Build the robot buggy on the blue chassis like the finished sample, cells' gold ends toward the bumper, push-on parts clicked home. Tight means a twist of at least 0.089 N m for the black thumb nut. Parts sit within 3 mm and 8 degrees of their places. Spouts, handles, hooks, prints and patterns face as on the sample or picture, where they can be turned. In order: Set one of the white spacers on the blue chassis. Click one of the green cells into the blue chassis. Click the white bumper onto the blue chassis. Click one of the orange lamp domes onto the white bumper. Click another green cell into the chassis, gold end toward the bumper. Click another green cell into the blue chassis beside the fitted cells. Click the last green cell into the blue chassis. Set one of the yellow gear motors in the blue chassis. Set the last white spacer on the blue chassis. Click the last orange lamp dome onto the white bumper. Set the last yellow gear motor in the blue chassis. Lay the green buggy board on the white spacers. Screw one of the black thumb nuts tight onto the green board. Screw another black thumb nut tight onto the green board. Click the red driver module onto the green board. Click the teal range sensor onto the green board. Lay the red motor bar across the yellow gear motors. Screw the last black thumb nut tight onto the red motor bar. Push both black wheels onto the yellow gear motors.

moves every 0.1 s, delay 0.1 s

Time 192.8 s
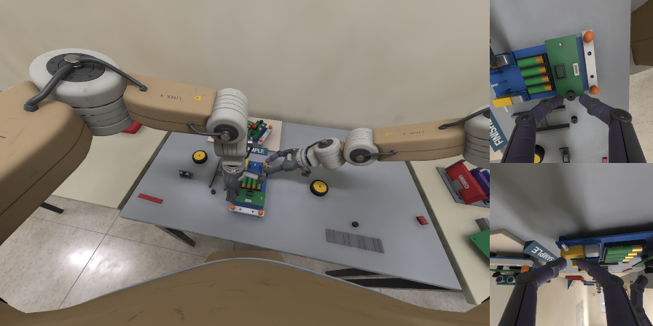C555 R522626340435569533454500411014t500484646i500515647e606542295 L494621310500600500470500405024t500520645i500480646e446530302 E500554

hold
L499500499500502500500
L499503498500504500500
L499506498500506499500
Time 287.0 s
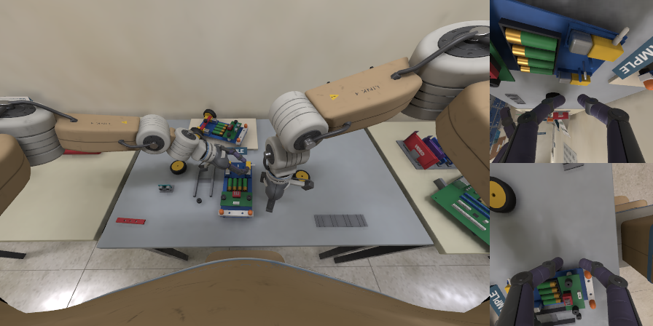C555 R521617300500600500476500403024t500479646i500520646e569524304 L500619335568569523469500595018t500518646i500483646e407545297 E500554

B482446500
B482448500
B484455500
B486462500
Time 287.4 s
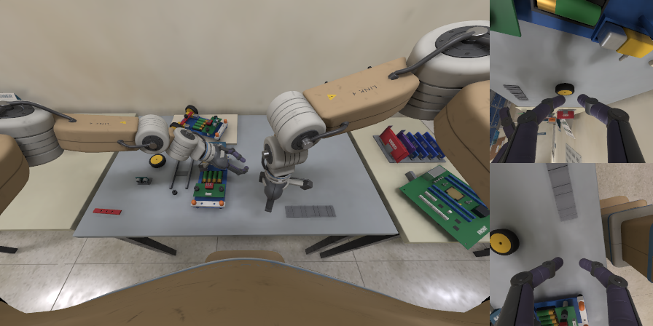C555 R520617300500600500476500403024t500479646i500520646e567524304 L499619335568569523469500595018t500518646i500483646e406545297 E500554

B491473500
B495484500
hold
hold
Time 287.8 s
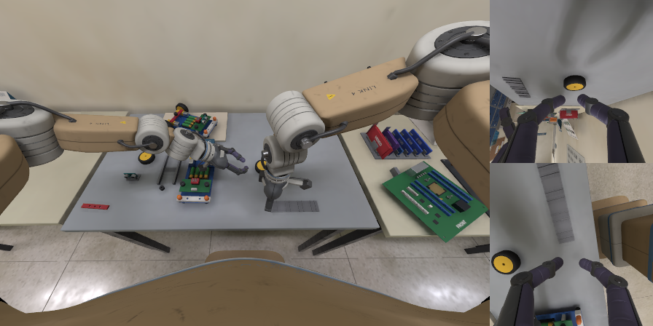C555 R520617301500600500476500403024t500479646i500520646e566524304 L498619335568570523469500595018t500518646i500483646e405545297 E500554

hold
hold
hold
hold
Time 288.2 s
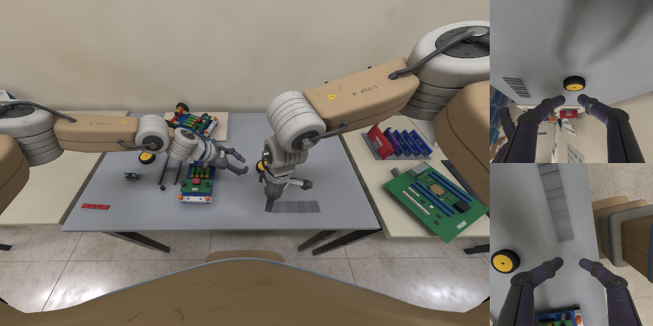C555 R521617300500600500476500403024t500479646i500520646e568524304 L499619335568569523469500595018t500518646i500483646e406545297 E500554

hold
hold
R508497500t500488500i500512500e508493500 L491499498t500511500i500489500
R518494502t500477500i500524500e514485498 L480499498498499501500t500517500i500483500
R530491505t500477500i500524500 L466499498495495503500
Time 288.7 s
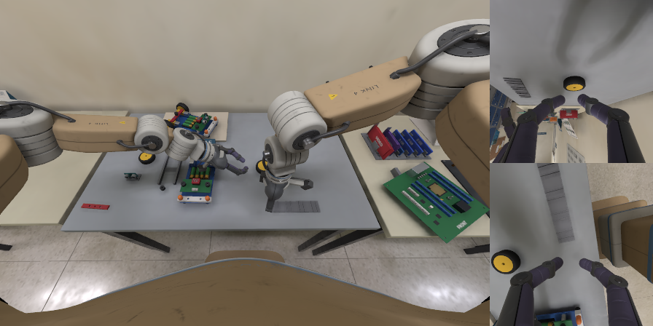C555 R523616301500600500476500403035t500473646i500525646e571520304 L496619335568570522469500595028t500523646i500478647e403545296 E500554

R539490507 L456499498491492504500
R545488508 L451499499487488506500t500503500i500496500
R547488508 L450499498484485508500
R548488508 L449499498483483509500e487482494
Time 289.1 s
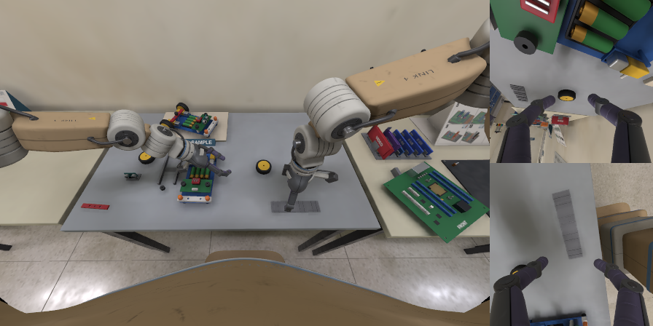C555 R540611305500600500476500403074t500454646i500545646e590516301 L476619334560577521454512588052t500535646i500466647e392539290 E500554

R547488508 L448499499484483510500
R546488508 L447499499485482511500
R542489507e532492481 L447499498486481511500
R531491505 L448500498487481511500
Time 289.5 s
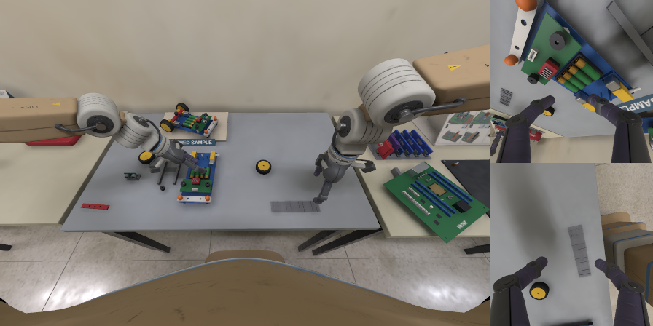C555 R558607308499600500476500403075t500454646i500545646e605514294 L456620333546588515433522571053t500535646i500466647e388534288 E500554

R519494503 L448500498488480511500
R509496502 L448500499489480511500
R503498500 L447500499490480512500e499490501
L448499499491479512500
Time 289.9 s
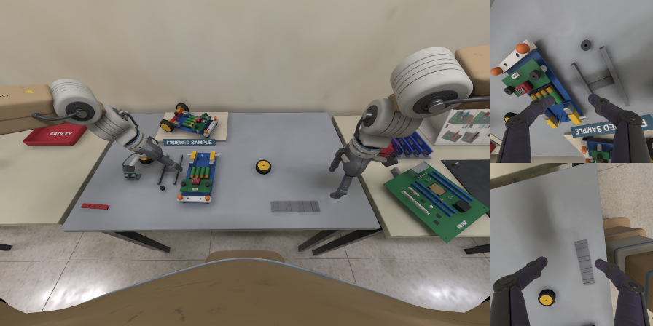C555 R568605311500600500476500403075t500454646i500545646e612512290 L429620332526596509411520540053t500535646i500466647e384529285 E500554

L447499498492478512500
L448500498494480512500
L449500499495482512500
L456501499496487509500
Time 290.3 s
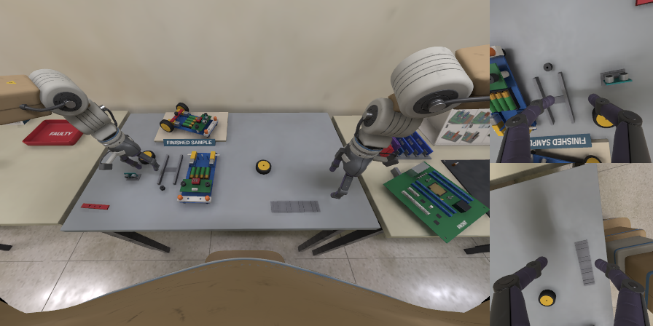C555 R568605310500600500476500403075t500454646i500545646e612512290 L409621331510599503401509512053t500535646i500466647e383528284 E500554

L463504498498492506500
L476508498
L487510499500499502500
L495506499
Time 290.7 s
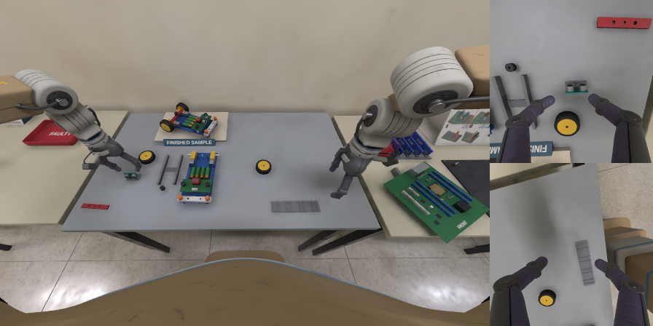C555 R568605310500600500476500403075t500454646i500545646e612512290 L392624331501600500400501498053t500535646i500466647e383530283 E500554

hold
L501498499501500500500
hold
hold
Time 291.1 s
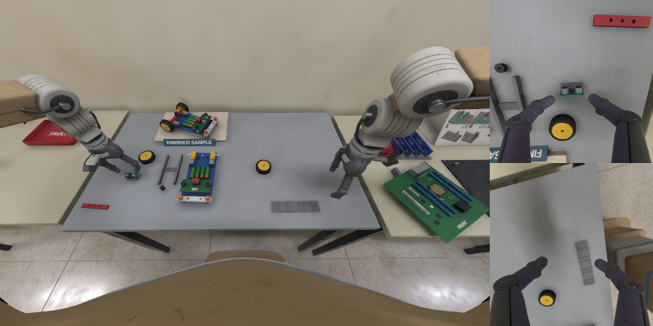C555 R568605310500600500476500403075t500454646i500545646e612512290 L391625331500600500400500498053t500535646i500466647e382530283 E500554

L500503499
L500509499
L500511498
L500511498
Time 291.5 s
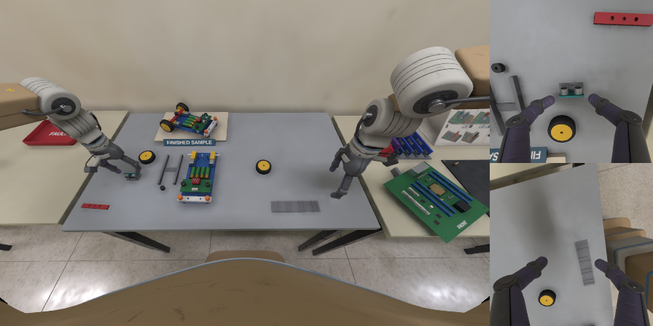C555 R568605310500600500476500403075t500454646i500545646e612512290 L391627331500600500400500498053t500535646i500466647e383531283 E500554

L501510499500499500500
L501509498
L501504499
hold
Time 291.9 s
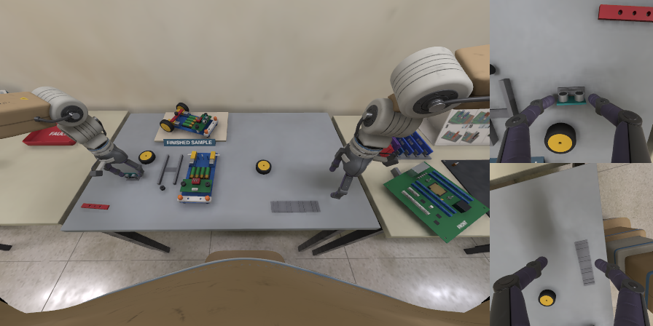C555 R568605310500600500476500403075t500454646i500545646e612512290 L390632331500600500400500497053t500535646i500466647e384534284 E500554

hold
Lt500495500i500505500
hold
L500499499t500495500i500505500
Lt500495500i500505500
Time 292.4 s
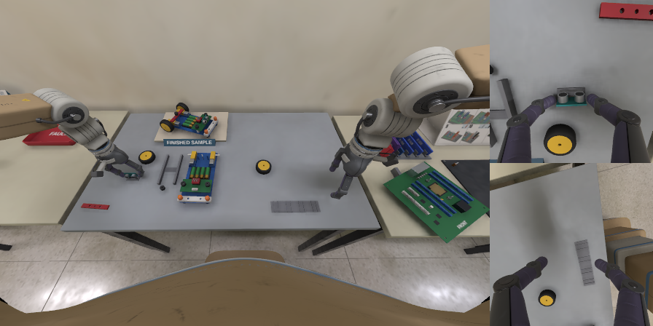C555 R568605310500600500476500403075t500454646i500545646e612512290 L391633331500600500400500497046t500532646i500469647e384535284 E500554

Lt500495500i500505500
L501498498t500499500i500501500
Lt500488496i500519494
Lt500476491i500536485
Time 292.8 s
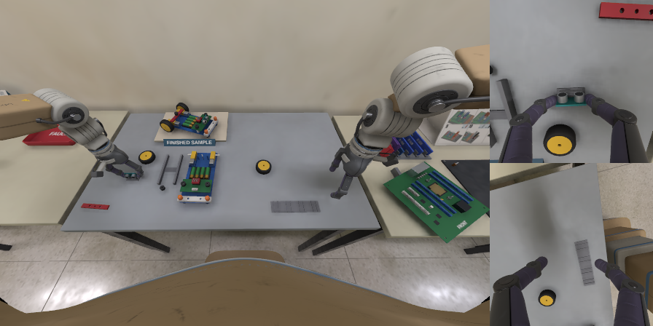C555 R568605310500600500476500403075t500454646i500545646e612512290 L390633331500600500400500497041t500529646i500471647e384535284 E500554

Lt500467485i500547475
hold
L501499499t500467485
Li500546475e504499503
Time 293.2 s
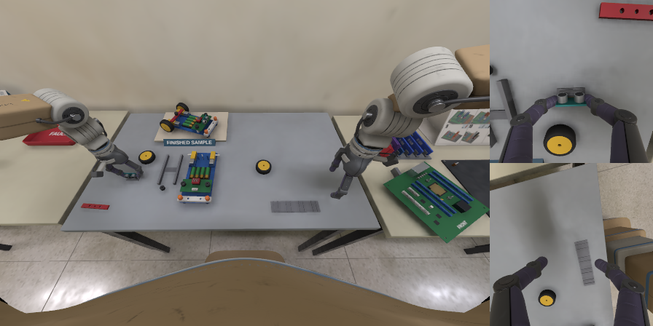C555 R568605310500600500476500403075t500454646i500545646e612512290 L390633331500600500400500497037t500526645i500473646e384535284 E500554

L501497499
L501489498
L504482497
L516477494
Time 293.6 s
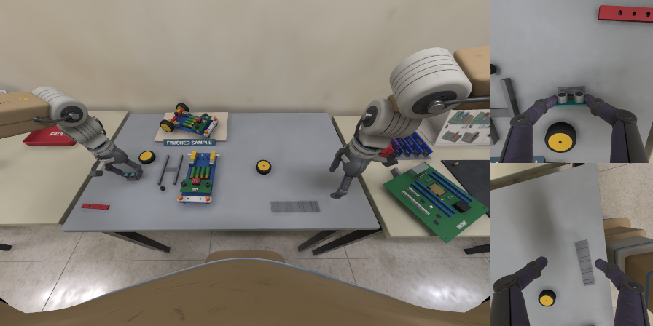C555 R568605310500600500476500403075t500454646i500545646e612512290 L391630330500600500400500497037t500526645i500473646e383532284 E500554

L529475491500501500500
L539478488
L545484486500501500500e509490507
L548490486499501499500
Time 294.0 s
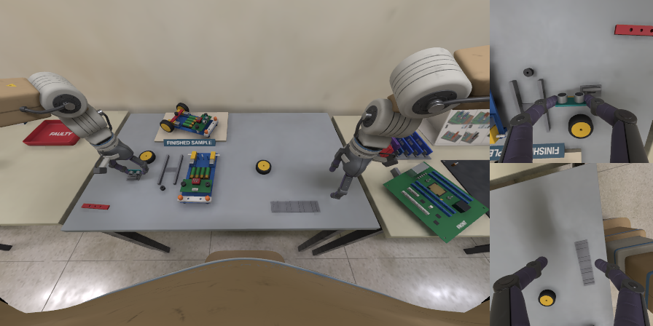C555 R568605310500600500476500403075t500454646i500545646e612512290 L407621326499600501400499498037t500526645i500473646e384527284 E500554

L549492486499502499500
L548494485
L548494485
L548494485500501499500e526493516
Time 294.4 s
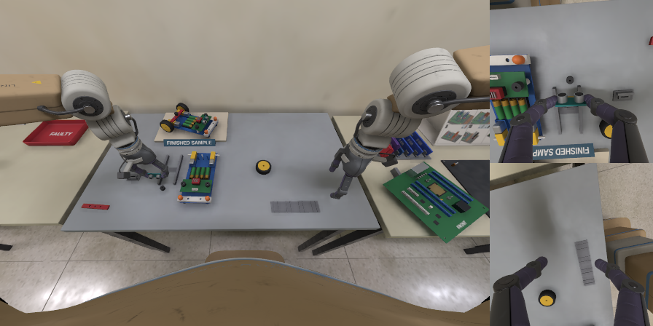C555 R568605310500600500476500403075t500454646i500545646e612512290 L425619321500600500400500500037t500526645i500473646e389527288 E500554

L548493485500502499500e533488517
L546493485
L546495486499501499500
L538499488
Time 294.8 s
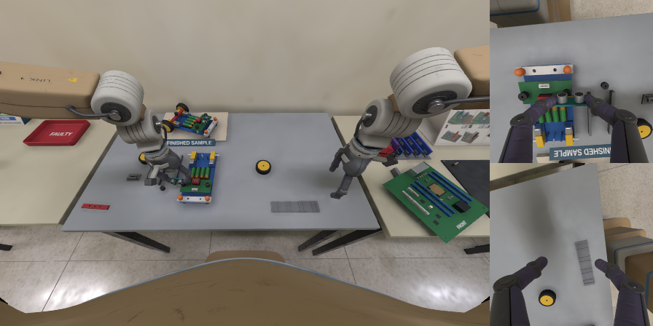C555 R568605310500600500476500403075t500454646i500545646e612512290 L449617315500600500400500502037t500526645i500473646e405524297 E500554

L528502491
L517507494
R499498499 L508510496
L503507498
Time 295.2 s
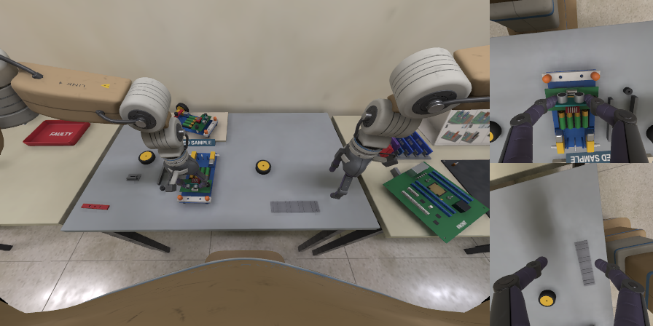C555 R568605310500600500476500403075t500454646i500545646e611512290 L457619313500600499400500502037t500526645i500473646e411526300 E500554

hold
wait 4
L499498499
hold
hold
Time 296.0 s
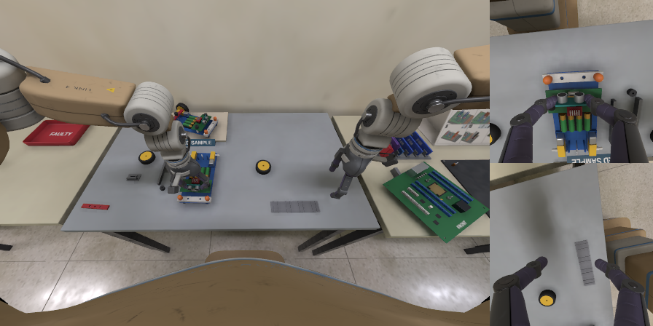C555 R568605310500600500476500403075t500454646i500545646e611512290 L458620313500600499400500502037t500526645i500473646e412527300 E500554

L499499499
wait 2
L497500499499500501500
L496500500498499501500
L497501500
L498503500
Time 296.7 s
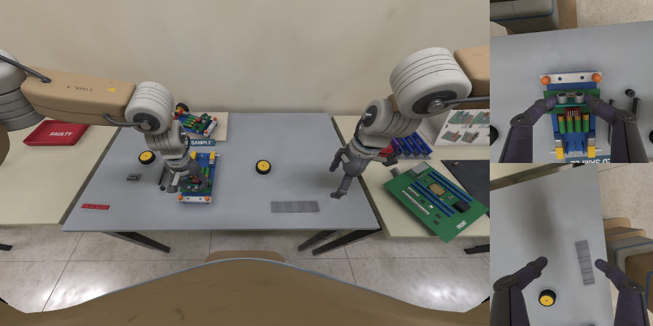C555 R568605310500600500476500403075t500454646i500545646e611512290 L457621313500600498400500501037t500526645i500473646e412527300 E500554

L499504499
L500503499
L500503499500500500500
L500503499
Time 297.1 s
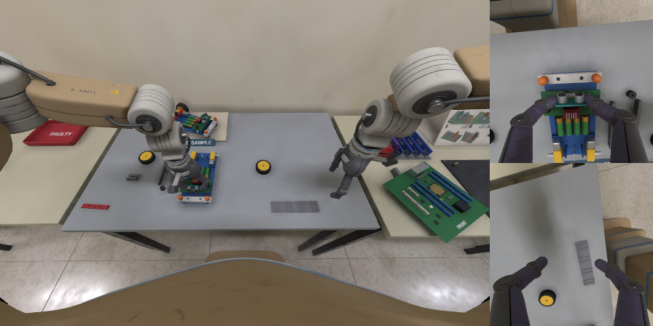C555 R568605310500600500476500403075t500454646i500545646e612512290 L457622313499600497400500501037t500526645i500473646e412528300 E500554

hold
L499499499
hold
hold
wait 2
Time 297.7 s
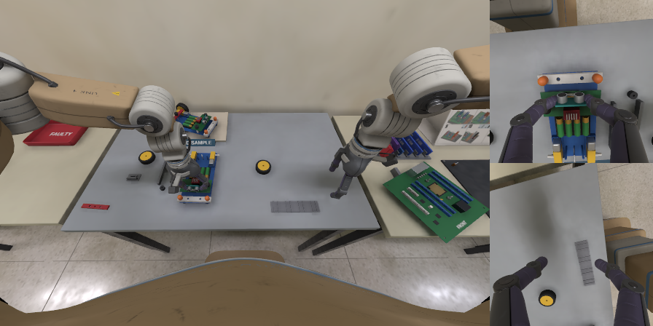C555 R568605310500600500476500403075t500454646i500545646e611512290 L457623313499600497400499501037t500526645i500473646e412529300 E500554

L500499499
hold
L500501498
L500503498
L500504498
L500506498
L500507499
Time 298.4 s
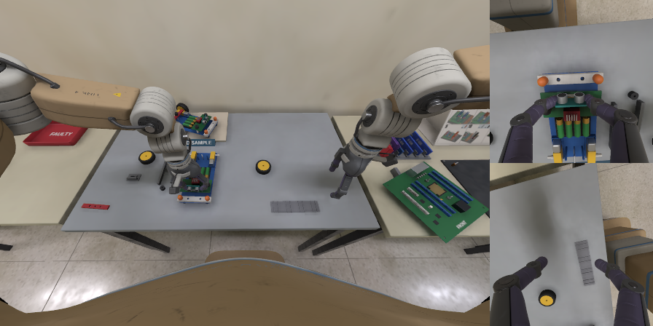C555 R568605311500600500476500403075t500454646i500545646e611512290 L457624313499600498400499501036t500526645i500473646e413530301 E500554

L500508498
L500509498
L499510498
L499510498
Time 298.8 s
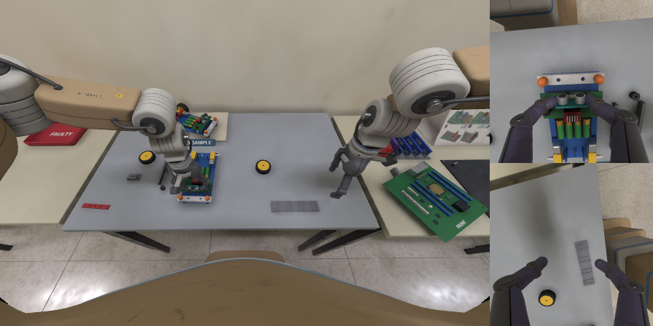C555 R568605311500600500476500403075t500454646i500545646e611512291 L457625314499600498400499501036t500527645i500474645e413530301 E500554

hold
hold
L499505498
L499501498t500475491i500535486
L499501498t500491498i500513497
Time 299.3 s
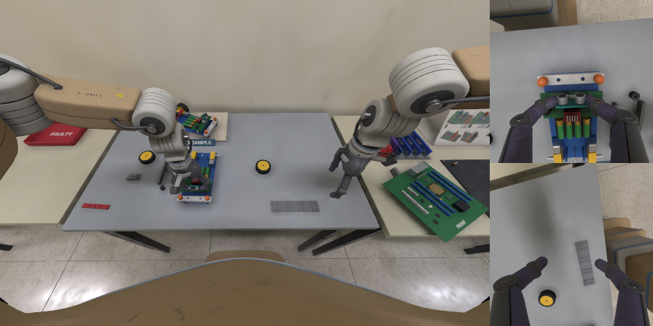C555 R568605311500600500476500403075t500454646i500545646e611512291 L457624314499600498400499501036t500527645i500474645e413530301 E500554

Lt500501500i500500501
Lt500503500i500498500
Lt500504500i500497500
hold
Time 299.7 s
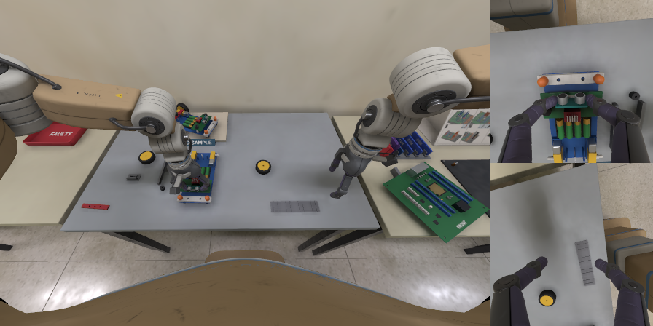C555 R568605311500600500476500403075t500454646i500545646e611512290 L457624313499600497400499501042t500530645i500472645e413530300 E500554

hold
hold
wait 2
L499498499
L499497499t500499500
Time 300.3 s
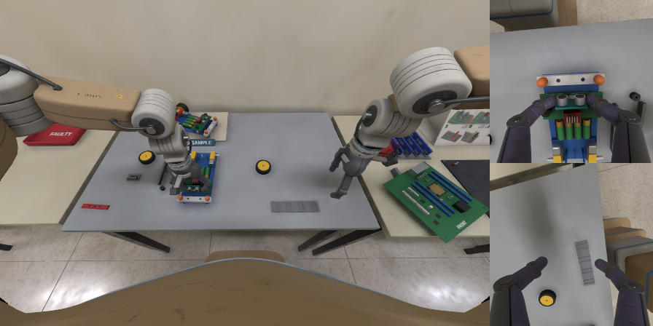C555 R568605310500600500476500403075t500454646i500545646e612512290 L457625313499600497400500501045t500532645i500470645e413530300 E500554

L500495499
L500492499
L500488499t500501500i500499500
L499485499i500498501
